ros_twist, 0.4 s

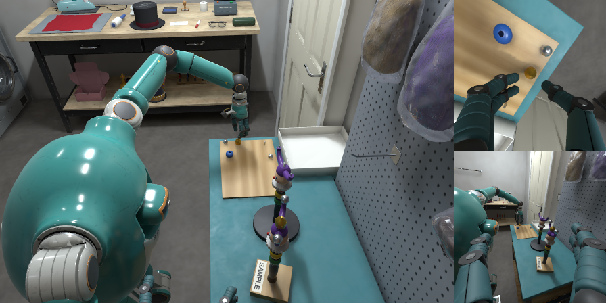R 266 -306 411, 32 95 -7, 94 -31 13, 126, tips 0 -75 146, 12 74 147, -12 74 147. L 429 561 77, 0 0 -100, -42 91 0, 36, tips 0 27 145, 12 -26 147, -12 -25 147. Base. Camera 323 -564 934, 4 76 -65, 100 -6 -1

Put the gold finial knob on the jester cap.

right_twist: {linear: {x: 0.000, y: 0.000, z: 0.000}, angular: {x: 0.00, y: 0.00, z: 0.00}}
right_gripper: {position: 0.126}
right_thumb: {thumb_x: 0.000, thumb_y: 0.000, thumb_z: 0.000}
right_index: {index_x: 0.000, index_y: 0.000, index_z: 0.000}
right_middle: {middle_x: 0.000, middle_y: 0.000, middle_z: 0.000}
left_twist: {linear: {x: -0.001, y: 0.000, z: -0.069}, angular: {x: 0.00, y: 0.00, z: 0.00}}
left_gripper: {position: 0.035}
left_thumb: {thumb_x: 0.000, thumb_y: 0.000, thumb_z: 0.000}
left_index: {index_x: 0.000, index_y: 0.000, index_z: 0.000}
left_middle: {middle_x: 0.000, middle_y: 0.000, middle_z: 0.000}
cmd_vel: {linear: {x: 0.000, y: 0.000}, angular: {z: 0.000}}
